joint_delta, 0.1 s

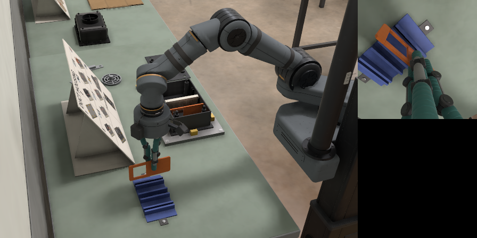R joints -48 -42 49 78 -17 62 -19, 161 565 84, 0 1 -100, 100 4 0, 8. Torso joints 829. Base. Camera -761 830 998, 74 -28 -61, -33 -94 2

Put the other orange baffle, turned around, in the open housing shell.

R516490456522487535364492
